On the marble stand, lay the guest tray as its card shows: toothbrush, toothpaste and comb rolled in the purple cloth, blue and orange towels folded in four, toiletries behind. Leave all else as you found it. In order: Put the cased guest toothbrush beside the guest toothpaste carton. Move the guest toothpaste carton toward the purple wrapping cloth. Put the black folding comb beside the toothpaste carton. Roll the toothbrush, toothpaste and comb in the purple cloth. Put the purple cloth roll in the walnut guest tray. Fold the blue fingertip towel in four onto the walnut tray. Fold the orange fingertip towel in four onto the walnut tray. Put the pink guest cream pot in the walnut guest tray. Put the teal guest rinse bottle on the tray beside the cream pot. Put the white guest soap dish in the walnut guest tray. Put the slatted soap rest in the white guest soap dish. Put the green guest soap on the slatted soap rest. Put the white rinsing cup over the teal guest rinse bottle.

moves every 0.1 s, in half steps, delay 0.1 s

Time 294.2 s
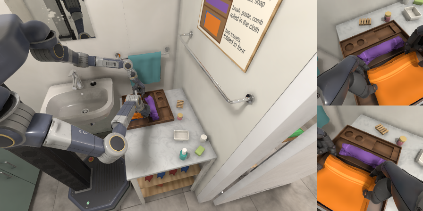C547 R467695415455585527589538527022t515521624i515573625m507543571r490540563l478539557e455629316 L459695453472585456409462486021t515478624i515428625m506457571r490459563l478460557e372629471

Rr500500502l500500502 Lm500500502r500500502l500500501
R499496498r500500502 L499496496m500499502r500500502
L499496496
Rl501500501 Ll501501501
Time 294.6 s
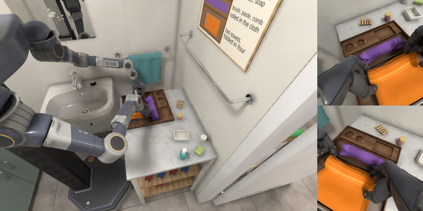C547 R467694415455585527589538527021t515522625i515572625m506543574r490540565l478539559e455629316 L460694453472585456409462486021t515478624i515428625m507457574r490459565l478460559e372629471

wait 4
L500498497
hold
hold
L497498497
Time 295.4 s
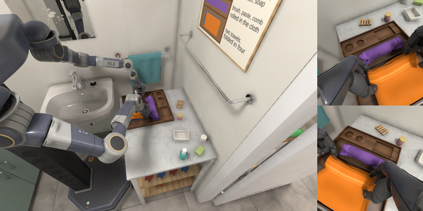C547 R467694415455585527589538527021t515522625i515572625m506543574r490540566l479539560e455629316 L460694453472585456409462486021t515478624i515428625m507456574r490459566l479461560e373629471

hold
R500496497 L499496498
R505490496 L503490500
R510480497 L508480504
R516470495 L513470507
R519464492 L518464509e521478516
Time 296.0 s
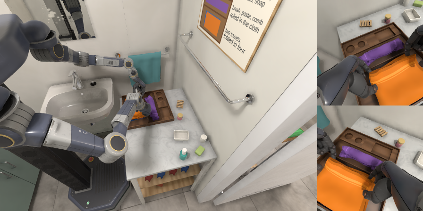C547 R470691414455585527589538527021t515522625i515572625m506543574r490540566l479539560e456627315 L462690454472585456408462486021t515478624i515428625m507456574r490459566l479461560e374627472

R522460490500500497500 L521460506502500499500
R524456486e518476491 L522456502
R525456483499500496500 L521454501502500496500
R524456478498500494500 L521456501503502495500
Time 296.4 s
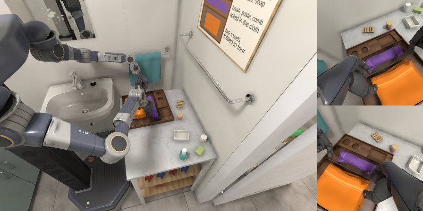C547 R475682412457586527589536527021t515522625i515572625m506543574r490540566l479539560e459623313 L467681455473586457408464485021t515478624i515428625m507456574r490459566l479461560e378623475

R524456476497500490500 L520458499504502492500
R526456471497500487500 L519458498504502489500
R523458468497500487500 L520458496506502488500
R522460464496502485500 L519458495507504487500e505484509
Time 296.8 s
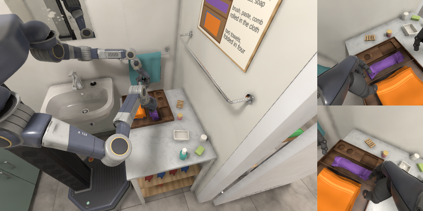C547 R481673406465590525592528526021t515522625i515572625m506543574r490540566l479539560e461620308 L472673456479589460405471486021t515478624i515428625m507456574r490459566l479461560e379620476

R523460461495502484500 L518460491509504485500
R523462458495500481500e510476471 L517462489509504485500
R522464454494500479500 L516464487509504482500
R519466451494502479500 L515466483509504480500
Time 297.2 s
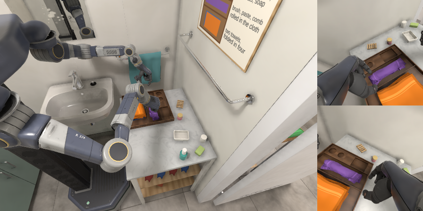C547 R487665397479595521596516524021t515522625i515572625m506543574r490540566l479539560e463615301 L476665454488594467402483488021t515478624i515428625m507456574r490459566l479461560e379618478

R517468451495502478500 L513470482509506480500
R514472453494500479500 L511474481509506482500
R511480463495500484500e501486473 L507480484507504487500
R507488471496502488500e501488482 L506486488504502489500
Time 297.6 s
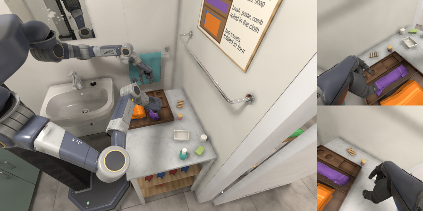C547 R491659388493598518597503523021t515522625i515572625m506543574r490540566l479539560e463613293 L479659451499596473400497491021t515478624i515428625m507456574r490459566l479461560e377619477

R503492485 L502492493
R499496496500500497500
L497500497502500499500
hold
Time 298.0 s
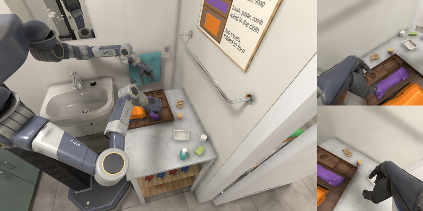C547 R492658386497598517597500523021t515522625i515572625m506543574r490540566l479539560e463612292 L480659450502597474400499491021t515478624i515428625m507456574r490459566l479461560e376620477

hold
R499500483t500496500i500504500 L504500492t500504500i500496500
R499500467t500491500i500508500 L511502486500502500500t500508500i500491500
R501498450 L520502476
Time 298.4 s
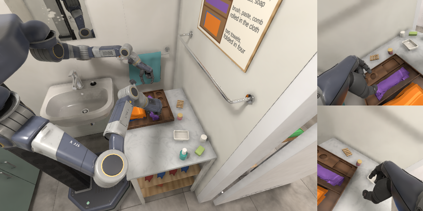C547 R492658383496598517597500523026t515519625i515575625m506543574r490540566l479539560e462613289 L481659449502597474400500492026t515481624i515425626m507456574r490459566l479461560e378620477

R503498436e480496444 L525504470503502500500
R502500423i500502500e473494432 L531506465504504499500
R503500418e465494428 L534506462503504500500
R503498415 L534506462503504500500
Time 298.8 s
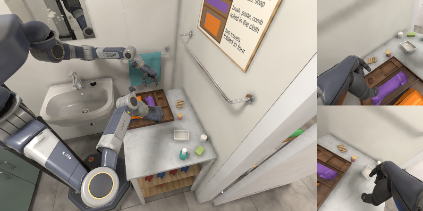C547 R493658368497598517597499522034t515513625i515580625m506543574r490540566l479539560e456612274 L488661442501597476400499494033t515486624i515420625m507456574r490459566l479461560e386620476

R502498416 L534506462504504499500e548490492
R503498418 L534506462
R503498418 L534506462503504500500
R503500418e448482442 L534506462503504500500
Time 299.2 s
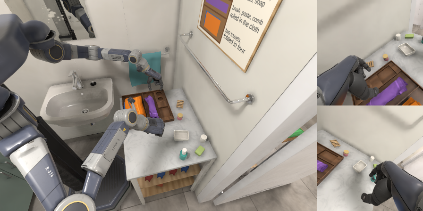C547 R495658350497598517597499522034t515513625i515580625m506543574r490540566l479539560e444611260 L496662434500598478400499497033t515486624i515420625m507456574r490459566l479461560e396618474

R503500418e448476445 L534506462503504497500
R503498415 L534506462503504497500
R502498416 L532506464
R503498418 L532506464503502500500
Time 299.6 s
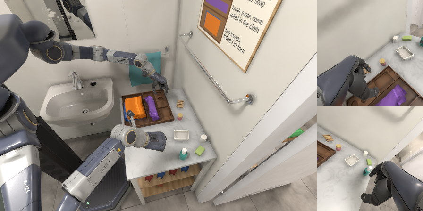C547 R496658331497598517597499523034t515513625i515580625m506543574r490540566l479539560e431606248 L504664426500598480400499500033t515486624i515420625m507456574r490459566l479461560e406618470

R503500421e448472465 L534506465503504500500
R504500425 L532506466504504499500
R502500432 L527506470
R501498448 L521504478502502499500e526492484
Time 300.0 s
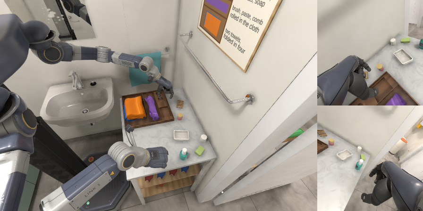C547 R497658315496598517597500523034t515513625i515580625m506543574r490540566l479539560e420601241 L511666419499598482400499502033t515486624i515420625m507456574r490459566l479461560e415616464

R500498464 L513502484e520490489
R499498483 L505500493
hold
hold
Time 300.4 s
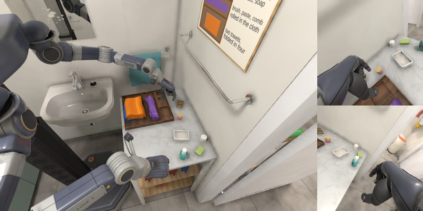C547 R497658310496598517597500523034t515513625i515580625m506543574r490540566l479539560e417600240 L513666417499598483400499503033t515486624i515420625m507456574r490459566l479461560e417615463

hold
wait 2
R497498503
R495498504 L497500503
hold
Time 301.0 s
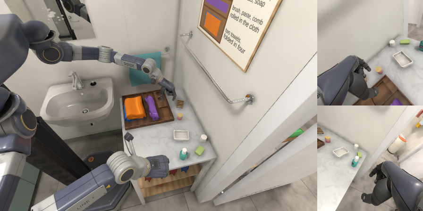C547 R497658310496598517597500523034t515513625i515580625m506543574r490540566l479539560e417600240 L513666417499598483400499503033t515486624i515420625m507456574r490459566l479461560e417615463

R497500503
R498500501
hold
B503502500
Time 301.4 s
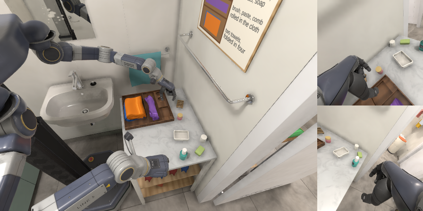C547 R497658310496598517597500523034t515513625i515580625m506543574r490540566l479539560e417600240 L513666417499598483400499503033t515486624i515420625m507456574r490459566l479461560e417615463

B511509500
B518514500
B517514500
hold
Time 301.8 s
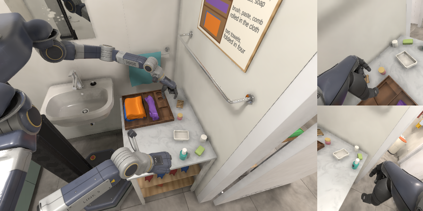C547 R502658317496598517597500523034t515513625i515580625m506543574r490540566l479539560e422600246 L518666423499598483400499503033t515486624i515420625m507456574r490459566l479461560e422615469

hold
hold
hold
hold
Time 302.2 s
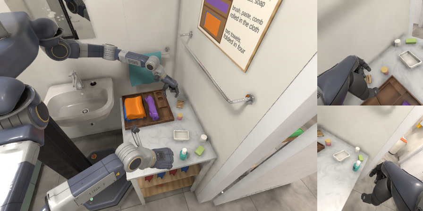C547 R501658316497598517597499522034t515513625i515580625m506543574r490540566l479539560e421600246 L517665423499599483400500503033t515486624i515420625m507456574r490459566l479461560e421615470

hold
L505504509
hold
hold
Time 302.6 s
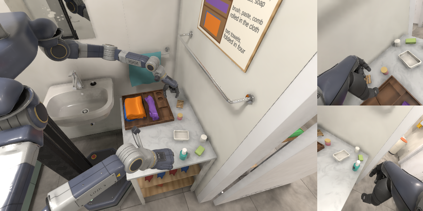C547 R502658317496598517597500523034t515513625i515580625m506543574r490540566l479539560e422600246 L519667424499598482400499503033t515486624i515420625m507456574r490459566l479461560e422615469

hold
hold
hold
Re506504501 Le504504499
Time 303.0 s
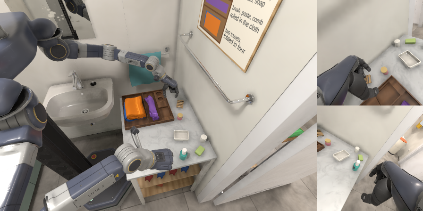C547 R502658316496598517597500522034t515513625i515580625m506543574r490540566l479539560e422600246 L518666423499598483400499503033t515486624i515420625m507456574r490459566l479461560e422615469

R500498503 L498498501
Re504506499 Le504508502
Re504508499 Le505512503
Re506512498 L497498500e505516503
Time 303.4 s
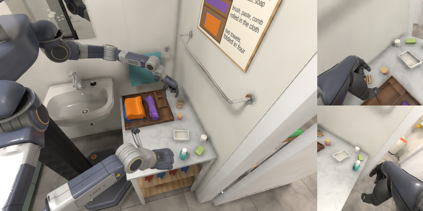C547 R502658317496598517597500523034t515513625i515580625m506543574r490540566l479539560e422601246 L518666424499598483400499503033t515486624i515420625m507456574r490459566l479461560e422617470

R498496501e506512498 Le505514503
Re506514498 Le505516503
Re506514498 Le505518503
Re506514498 Le507520505
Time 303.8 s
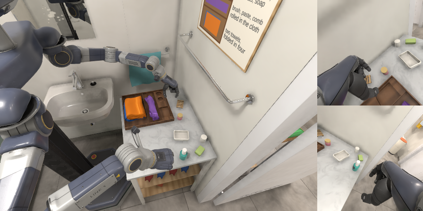C547 R502658317496598517597500523034t515513625i515580625m506543574r490540566l479539560e423604245 L518666423499598483400500503033t515486624i515420625m507456574r490459566l479461560e423621471

Re506516498 Le507520505
Re504518499 Le508522504
Re504518499 L498496501e508522504
Re504520499 Le507522502
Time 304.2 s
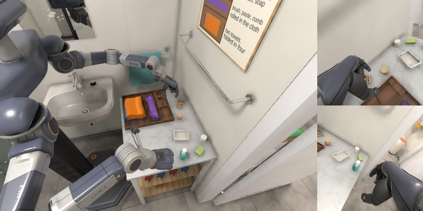C547 R502658317496598517597500523034t515513625i515580625m506543574r490540566l479539560e423608245 L518666424499598483400500503033t515486624i515420625m507456574r490459566l479461560e424626472

Re504518499 Le507520502
Re506518501 Le508520501
Re506520501 Le508520501
R497498500e506520501 Le508520501
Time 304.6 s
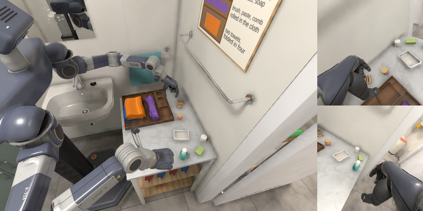C547 R502658317496598517597500523034t515513625i515580625m506543574r490540566l479539560e424612245 L518666424499598483400499503033t515486624i515420625m507456574r490459566l479461560e425630473

Re504520502 Le508520501
Re504522502 Le507522499
Re507520502 Le507520499
Re505518503 Le507518499
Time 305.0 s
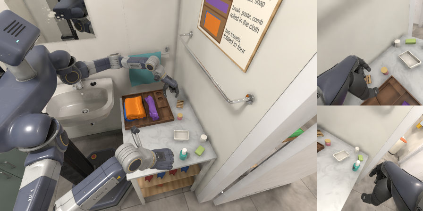C547 R502658317496598517597500522034t515513625i515580625m506543574r490540566l479539560e424616245 L518666424499598483400500503033t515486624i515420625m507456574r490459566l479461560e427634473

R498500501e505518503 L497500500e507518499
Re505516503 Le506514498
Re505514503 Le503514497
Re504512502 L498500501e503510497
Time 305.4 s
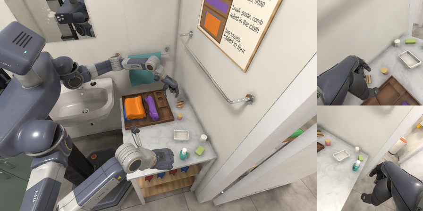C547 R502658317497598517597500523034t515513625i515580625m506543574r490540566l479539560e424620245 L518666424499598483400500503033t515486624i515420625m507456574r490459566l479461560e428638473

Re504510502 Le504508499
hold
hold
R496500501
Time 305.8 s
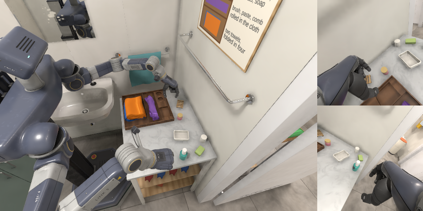C547 R502658317496598517597500523034t515513625i515580625m506543574r490540566l479539560e425621245 L518666424499598483400499503033t515486624i515420625m507456574r490459566l479461560e428639473

R496502501
hold
hold
L506506495
L514514489
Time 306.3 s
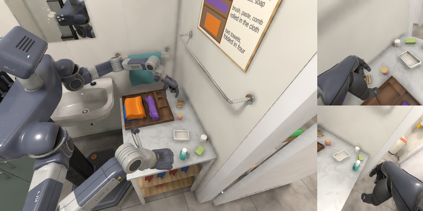C547 R502658317496598517597500523034t515513625i515580625m506543574r490540566l479539560e424621245 L519666424499598483400499503033t515486624i515420625m507456574r490459566l479461560e429639473

L523524484
L531530480
L532536476
L534542475
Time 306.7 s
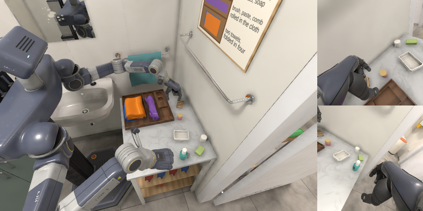C547 R502658317496598517597500523034t515513625i515580625m506543574r490540566l479539560e424621245 L525672420499598483400499503033t515486624i515420625m507456574r490459566l479461560e433641468

L532544479500500497500
L526546481
L521548485
L517550489
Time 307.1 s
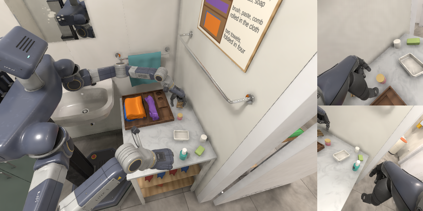C547 R502658317496598517597500523034t515513625i515580625m506543574r490540566l479539560e424621245 L532682415499598483400500503033t515486624i515420625m507456574r490459566l479461560e437645461

L514552492
L509554492e506518485
L505550496
L503546497
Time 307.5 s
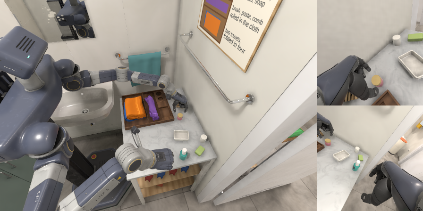C547 R502658317496598517597500523034t515513625i515580625m506543574r490540566l479539560e424621245 L535694413499599483400500503033t515486624i515420625m507456574r490459566l479461560e438650458

L502536499
L500526500
L497514503
hold
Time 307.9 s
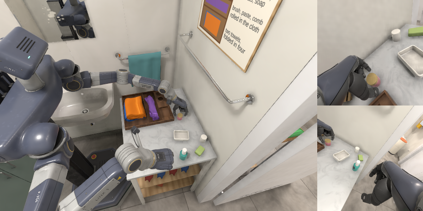C547 R502658317496598517597500523034t515513625i515580625m506543574r490540566l479539560e424621245 L536701412499598483400500503033t515486624i515420625m507456574r490459566l479461560e438653457

hold
hold
Lt501490500i500508500
Lt501487500i500512500
Lt500488500i500512500
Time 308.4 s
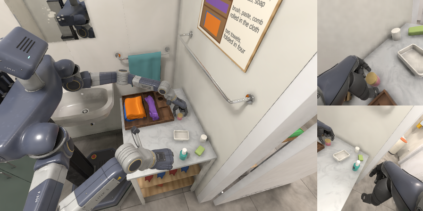C547 R502658317496598517597500523034t515513625i515580625m506543574r490540566l479539560e424621245 L536701413500599483400500503027t515482625i515424626m507456574r490459566l479461560e438653457

Lt500497499i500503499l500500499
Lt500494498i501506498m500500497r500500498l500499498
Lt501489497i502511497r500500497l501500497
Li501510498m500500497l501500497
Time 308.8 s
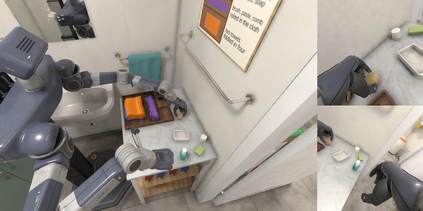C547 R502658317496598517597500523034t515513625i515580625m506543574r490540566l479539560e424621245 L536701413499599483400500503018t515476624i515429625m507456573r490459565l479461558e438653457

Lm500500497r500500497l501500497
Li501510498m500500497r500500497
Lm500500497l500500498
Lm500500497r500500497l500500498
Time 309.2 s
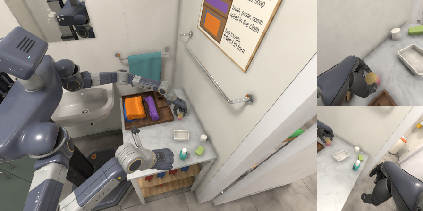C547 R502658317496598517597500523034t515513625i515580625m506543574r490540566l479539560e424621245 L536701413499599483400500503018t515475624i515430625m507456569r490460561l479461555e438653457

L497492500
L497480500m500500497r500499497l500499498
L497468503
L495456507m500500497l500499498
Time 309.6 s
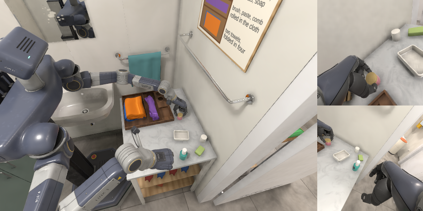C547 R502658317496598517597500523034t515513625i515580625m506543574r490540566l479539560e424621245 L535699412500599483400500503018t515475624i516430625m507456566r491459558l479460553e438651457

L492456509r499499499l500499499
L488466510
L484478515e493488516
L480484524m500499499r500499499l500499499e483492524
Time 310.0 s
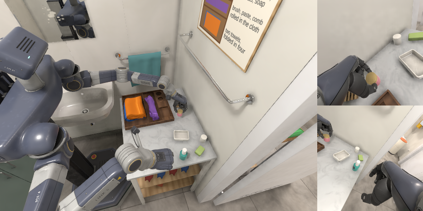C547 R502658317496598517597500523034t515513625i515580625m506543574r490540566l479539560e424621245 L534691414500599483400500503018t515475624i516430625m507456563r490458557l478459552e437649460

L475488536e479500528
L470490542e472504533
L465490549
L462492554
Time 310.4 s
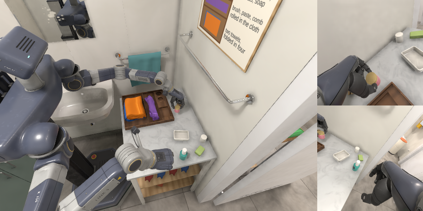C547 R502658317496598517597500523034t515513625i515580625m506543574r490540566l479539560e424621245 L529689422500599483400500503018t515475624i516430625m507455563r490457556l478458551e431649468

L460494555
L460494555
L462496554e460504533
L462498551e460502530
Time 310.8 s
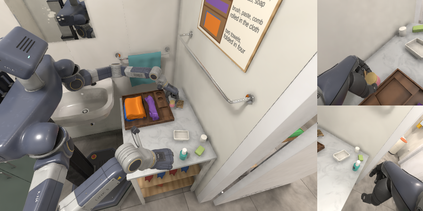C547 R502658317496598517597500523034t515513625i515580625m506543574r490540566l479539560e424621245 L520687434500598483400500503018t515475624i516430625m507455563r490457556l478458551e422651476

L462498549
L462500549
L462502549
L461506547
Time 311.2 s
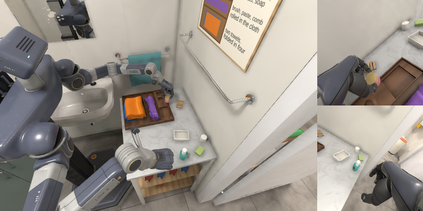C547 R502658317496598517597500523034t515513625i515580625m506543574r490540566l479539560e424621245 L512688445500599483400500503018t515475624i516430625m507455563r490457556l478458551e412653481

L461510544
L464514542e463508515
L472516535
L480520526
